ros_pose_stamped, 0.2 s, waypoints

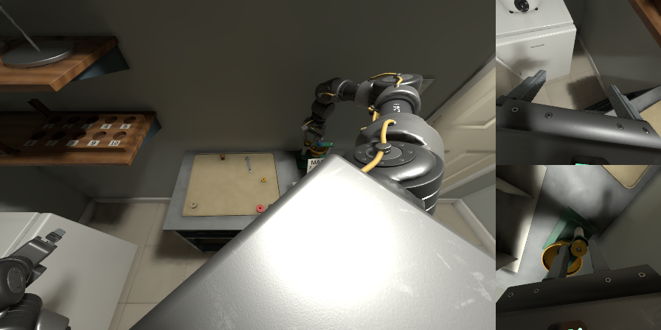R 367 -696 175, 0 0 -100, 99 13 0, 35. L 512 325 337, 69 21 -69, 29 -96 0, 110. Base. Head -41 54. Camera 106 -47 810, 45 -38 -81, -65 -76 0
right_pose: {position: {x: 0.3671, y: -0.6958, z: 0.1753}, orientation: {x: -0.661, y: -0.751, z: -0.001, w: 0.003}}
right_gripper: {position: 0.0350}
left_pose: {position: {x: 0.5122, y: 0.3248, z: 0.3373}, orientation: {x: -0.910, y: -0.136, z: -0.386, w: 0.060}}
left_gripper: {position: 0.1100}
base: {forward: 0.0000, left: 0.0000, turn_left: 0.000}
head: {pan: -0.708, tilt: 0.939}

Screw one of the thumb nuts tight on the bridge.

right_pose: {position: {x: 0.3673, y: -0.6971, z: 0.1756}, orientation: {x: -0.510, y: -0.860, z: 0.000, w: -0.001}}
left_pose: {position: {x: 0.5122, y: 0.3239, z: 0.3374}, orientation: {x: -0.911, y: -0.138, z: -0.385, w: 0.060}}
head: {pan: -0.701, tilt: 0.937}
